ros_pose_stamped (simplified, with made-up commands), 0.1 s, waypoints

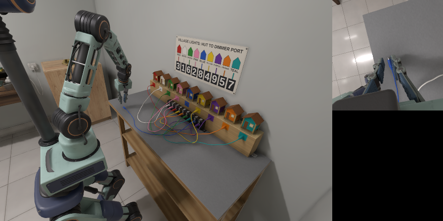R 356 371 65, -2 34 -94, 100 6 0, 21. Base. Camera 51 -600 598, 49 69 -53, 82 -57 2
pose: {position: {x: 0.3562, y: 0.3711, z: 0.0653}, orientation: {x: -0.676, y: -0.717, z: -0.118, w: 0.123}}
gripper: {position: 0.0209}
base: {forward: 0.0000, left: 0.0000, turn_left: 0.000}

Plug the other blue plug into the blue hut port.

pose: {position: {x: 0.3587, y: 0.3572, z: 0.0453}, orientation: {x: -0.680, y: -0.713, z: -0.117, w: 0.124}}
gripper: {position: 0.0200}
base: {forward: 0.0003, left: 0.0005, turn_left: 0.000}
